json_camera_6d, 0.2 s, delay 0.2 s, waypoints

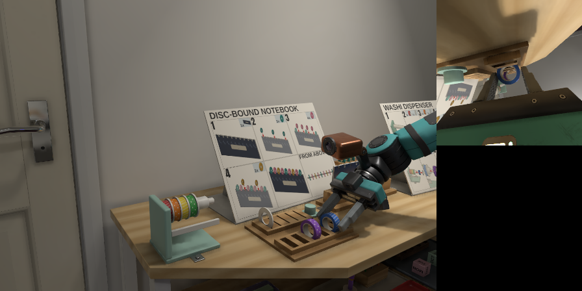R 260 169 749, -71 65 -28, 51 19 -84, 51. Base. Camera 371, 0 -97 -22
{"arm": {"position": [0.260, 0.169, 0.749], "rotation": [0.492, 0.736, 0.466, 0.511, 0.190, -0.839], "gripper": 0.051}, "base": [0.000, 0.000, 0.000]}

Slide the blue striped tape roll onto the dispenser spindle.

{"arm": {"position": [0.260, 0.168, 0.749], "rotation": [0.490, 0.736, 0.466, 0.511, 0.191, -0.838], "gripper": 0.048}, "base": [0.000, 0.000, 0.000]}
